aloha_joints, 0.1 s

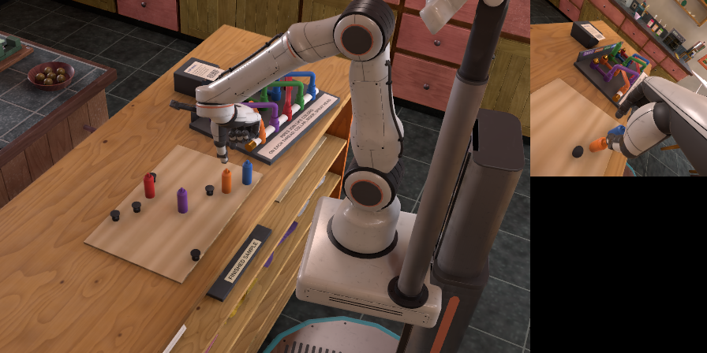R joints 9 6 129 -66 64 103, 453 -203 132, 0 -2 -100, -12 -99 2, 22, tips 21 36 176, 22 97 178, 9 61 105, -14 57 94, -30 55 85. Torso joints 575. Base. Camera 84 1125 1234, 15 -74 -65, -97 -23 5
[0.161, 0.102, 2.255, -1.158, 1.122, 1.802, 0.16, 0.021, 0.036, 0.176, 0.022, 0.097, 0.178, 0.009, 0.061, 0.105, -0.014, 0.057, 0.094, -0.030, 0.055, 0.085, 0.575, 0.000, 0.000, 0.000]

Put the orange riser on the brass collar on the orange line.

[0.112, 0.103, 2.291, -1.142, 1.098, 1.838, 0.16, 0.021, 0.036, 0.176, 0.022, 0.097, 0.178, 0.009, 0.061, 0.105, -0.014, 0.058, 0.093, -0.030, 0.056, 0.084, 0.575, 0.000, 0.000, 0.000]
